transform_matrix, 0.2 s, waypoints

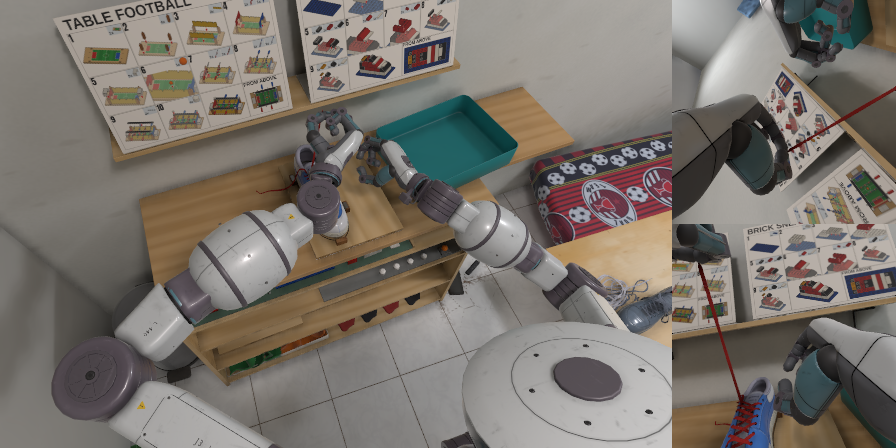R 849 -60 969, 57 61 -54, 81 -31 50, 5, tips 24 40 133, 26 77 135, 9 54 93. L 848 38 1185, 98 8 18, -10 99 7, 0, tips 25 -50 134, 29 -65 136, 9 -56 79. Base. Camera 176 271 1826, 51 -20 -84, -37 -93 0
right matrix: -0.135 0.808 0.573 0.849 0.725 -0.314 0.613 -0.060 0.675 0.498 -0.544 0.969; gripper: 0.005; thumb: 0.024 0.040 0.133; index: 0.026 0.077 0.135; middle: 0.009 0.054 0.093
left matrix: 0.177 -0.099 0.979 0.848 0.087 0.993 0.085 0.038 -0.980 0.070 0.185 1.185; gripper: 0.000; thumb: 0.025 -0.050 0.134; index: 0.029 -0.065 0.136; middle: 0.009 -0.056 0.079
base: 0.000 0.000 0.000

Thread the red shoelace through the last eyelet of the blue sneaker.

right matrix: -0.171 0.910 0.379 0.833 0.599 -0.210 0.772 -0.068 0.782 0.359 -0.509 0.982; gripper: 0.006; thumb: 0.024 0.039 0.133
left matrix: 0.142 -0.097 0.985 0.842 0.072 0.994 0.087 0.044 -0.987 0.059 0.148 1.176; thumb: 0.025 -0.059 0.129; index: 0.029 -0.056 0.131
